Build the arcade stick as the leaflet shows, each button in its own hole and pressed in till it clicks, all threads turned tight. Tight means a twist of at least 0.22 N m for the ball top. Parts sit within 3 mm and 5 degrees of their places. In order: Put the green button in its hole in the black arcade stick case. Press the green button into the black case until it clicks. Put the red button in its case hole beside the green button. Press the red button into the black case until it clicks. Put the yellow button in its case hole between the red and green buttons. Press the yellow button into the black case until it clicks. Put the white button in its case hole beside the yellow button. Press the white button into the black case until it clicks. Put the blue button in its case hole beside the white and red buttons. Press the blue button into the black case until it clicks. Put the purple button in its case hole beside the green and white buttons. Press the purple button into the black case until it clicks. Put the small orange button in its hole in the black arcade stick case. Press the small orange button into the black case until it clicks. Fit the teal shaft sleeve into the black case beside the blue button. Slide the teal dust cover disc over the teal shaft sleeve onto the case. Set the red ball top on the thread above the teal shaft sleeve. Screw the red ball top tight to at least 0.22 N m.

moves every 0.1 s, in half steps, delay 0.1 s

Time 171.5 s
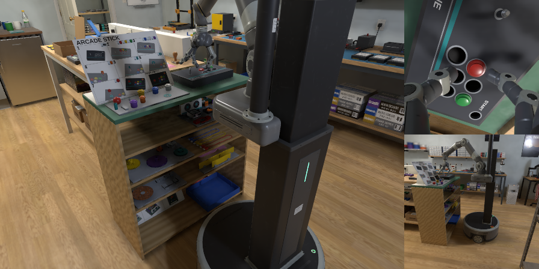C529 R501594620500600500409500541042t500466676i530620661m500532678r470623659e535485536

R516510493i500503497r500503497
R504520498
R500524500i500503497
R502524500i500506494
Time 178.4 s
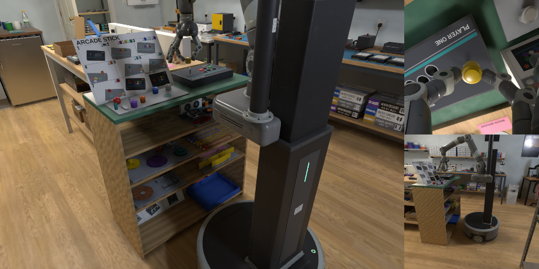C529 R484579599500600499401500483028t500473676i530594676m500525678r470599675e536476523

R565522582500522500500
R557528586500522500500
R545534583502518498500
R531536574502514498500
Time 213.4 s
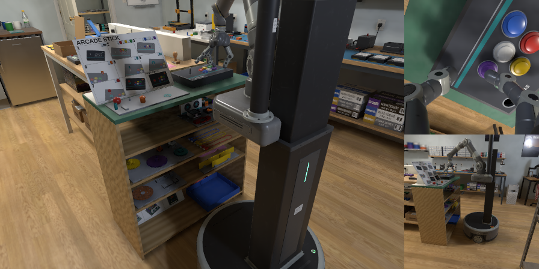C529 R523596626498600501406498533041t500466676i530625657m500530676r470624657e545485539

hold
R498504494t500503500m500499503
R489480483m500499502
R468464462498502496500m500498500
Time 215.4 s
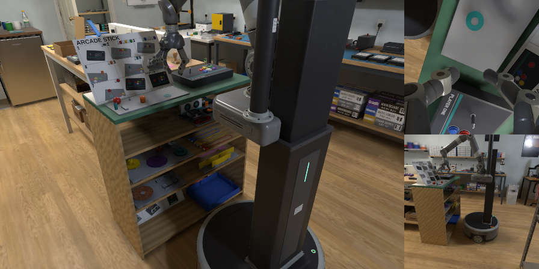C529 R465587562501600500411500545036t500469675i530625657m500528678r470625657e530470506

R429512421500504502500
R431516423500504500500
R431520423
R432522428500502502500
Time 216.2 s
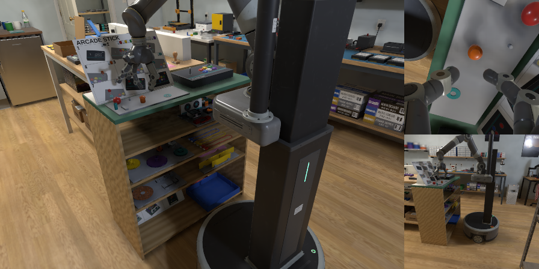C529 R435595531501600501413500549036t500469675i530625657m500528678r470625657e515475503

R493506490
hold
hold
R500500500498502500500
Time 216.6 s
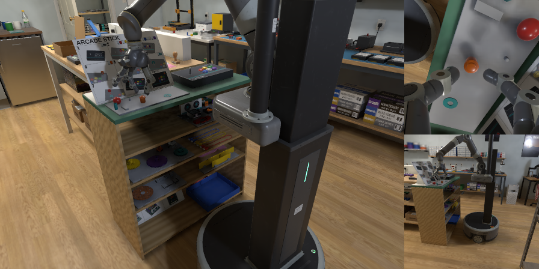C529 R433597528500600501413500549036t500469675i530625657m500528678r470625657e513476503

hold
R500500500500500500500
R500510502
R500528502
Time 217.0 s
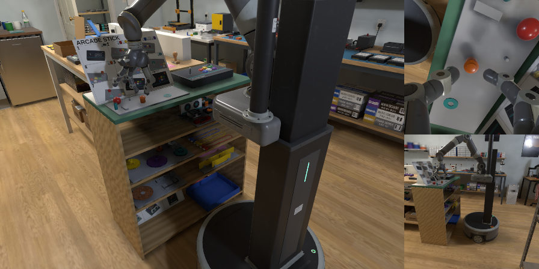C529 R433597528500600500413500550036t500469675i530625657m500528678r470625657e513476504

R500536500
R500532500
R502520500
hold
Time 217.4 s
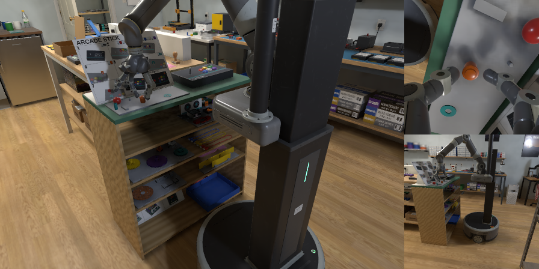C529 R432604528500600500413500549036t500469675i530625657m500528678r470625657e510479505

hold
hold
R500500500
Rt500503500m500496500
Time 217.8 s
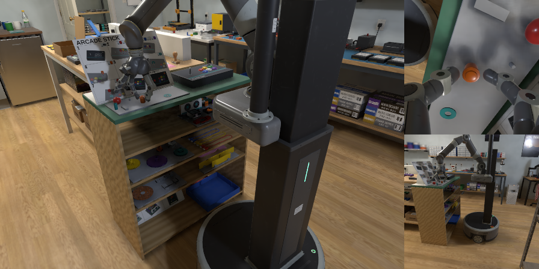C529 R433605528500600500413500549036t500469675i530625657m500528678r470625657e510479505

Rt500504500m500495500
hold
Rt500504500m500496500
Rt500504500m500497500
Rt500502500i500499501m500495499r500499501
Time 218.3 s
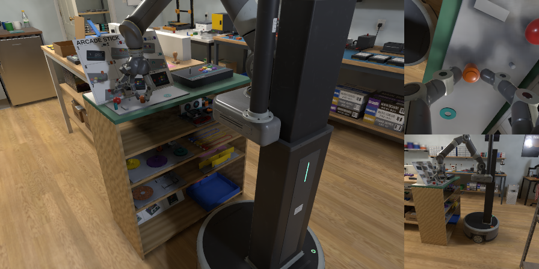C529 R433605528500600500413500549027t500473675i530625657m500523678r470625657e510479505

Rt500510497i500494505m500483494r500494505
Rt500517493i500493506m500473488r500493506
R502496500i500493506m500475489r500492506
R506480504t500516494i500492506m500478491r500492506
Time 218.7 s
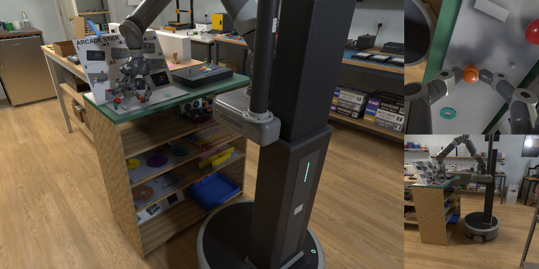C529 R433605528500600500413500549021t500475675i530619662m500520677r470618662e510479505

R513464511t500514496i500492506m500479492r500492506
R532452528t500513496i500492506m500480492r500492505
R551450547i500492505m500480493r500492505
R564454566t500512496i500492505m500481493r500492505
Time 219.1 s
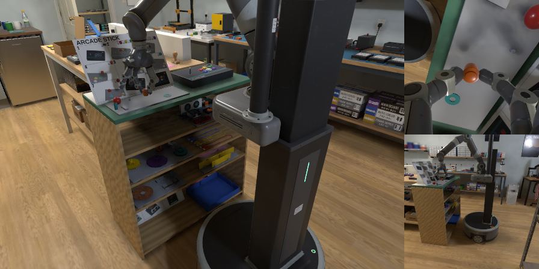C529 R438596533500600500413500549021t500475675i530611668m500520677r470610668e515476504

R567462576i500493504m500482493r500492505
R565468582t500511497i500492504m500483494r500492505
R565476584t500510497m500484494r500492504
R563480588i500494503m500485494r500494503
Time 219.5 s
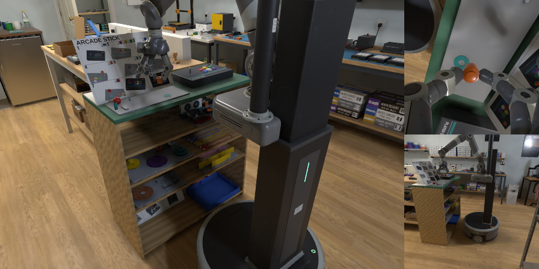C529 R452588549500600500413500549022t500475675i530601673m500520677r470601674e525471504

R562484590t500509497i500495502m500486495r500496502
R560486592r500497501
R560488592i500497501m500487495
R560492594t500508497
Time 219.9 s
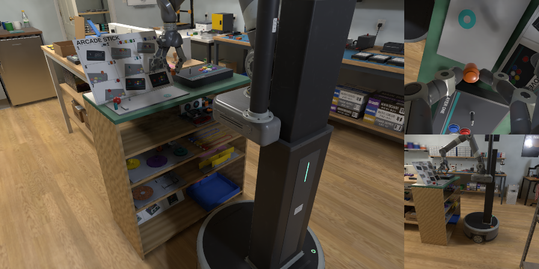C529 R466585569500600500413500549022t500475675i530595676m500521677r470595676e530471509

R558494592m500487496
R556496594
R556498594t500509497
R554500596
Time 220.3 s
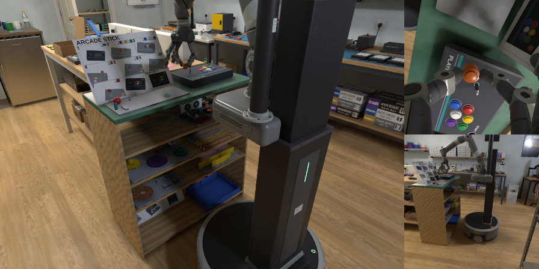C529 R479583590500600500413500549022t500475675i530595676m500521678r470594676e533474516

R554500596
R554502596
R552506595
R552508597
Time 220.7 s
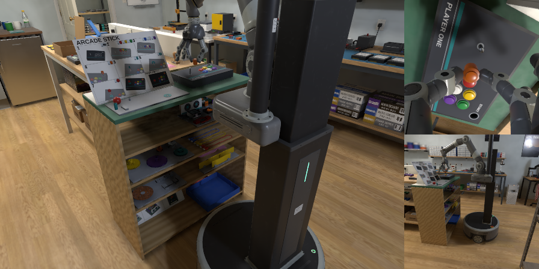C529 R492584611500600499413500549022t500475675i530595676m500521678r470594676e534479528

R550510599t500508498
R546512599
R542516597
R538520593m500488496
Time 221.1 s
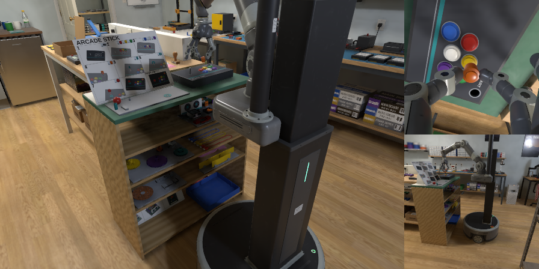C529 R502586633500600499413501549022t500475675i530595676m500521678r470594676e535490542

R533520584t500507498m500489496
R522518566
R513516545t500506498m500490496
R507510522m500490497
